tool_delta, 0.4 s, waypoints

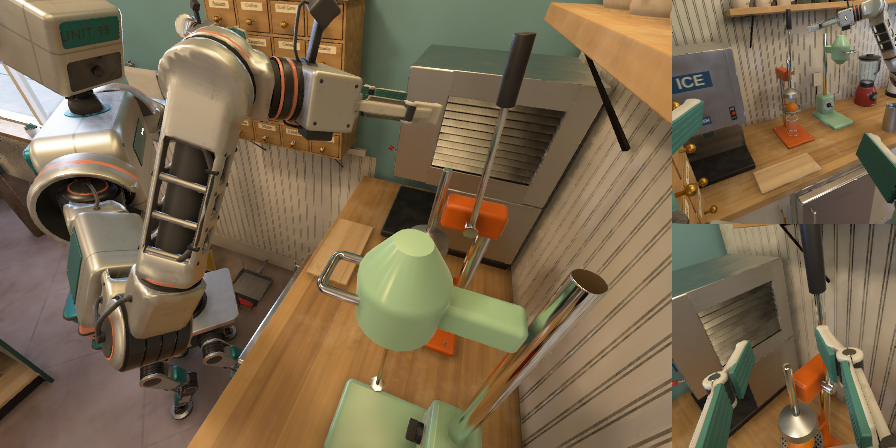R 109 143 437, 87 22 44, 46 -5 -89, 64. L -351 188 1123, 69 7 -72, -70 29 -65, 144. Camera 752, 1 64 77, 100 -2 0

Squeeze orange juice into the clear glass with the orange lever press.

R560551568502505498500 L500499500500500500500
